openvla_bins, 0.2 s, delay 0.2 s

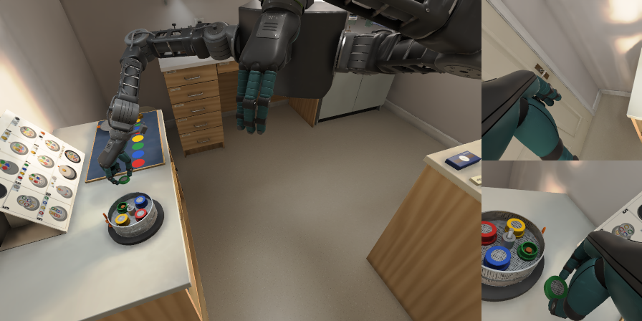R -402 58 825, 10 77 63, -62 54 -57, 18, tips 14 25 124, 15 71 125, 6 44 69, -10 41 60. L 30 -93 414, 4 75 67, 40 -62 67, 96, tips 15 12 123, 21 -106 124, 4 -106 125, -13 -107 122. Base. Camera 1537, -4 -74 -67

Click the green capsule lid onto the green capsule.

132 147 114 126 120 121 7 128 128 128 128 128 128 128 128 128 128 128 128 128 128 128 128 128 128 255 128 128 128 128 128 128 128 128 128 128 128 128 128 128 128
